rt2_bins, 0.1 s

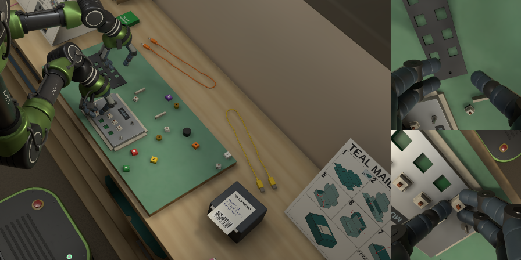R 388 -12 52, 0 0 -100, -82 57 0, 6, tips 0 -13 145, 12 12 146, -12 8 146. L 530 97 92, 0 0 -100, 93 -37 0, 32, tips 0 25 146, 12 -24 146, -12 -24 147. Base. Camera -6 -851 1215, 42 42 -80, 80 -60 10

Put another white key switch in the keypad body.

0 128 128 128 128 128 128 239 128 126 128 128 129 128 128 129 128 128 128 128 128 128 128 189 128 128 128 128 128 128 128 128 128 128 128 128
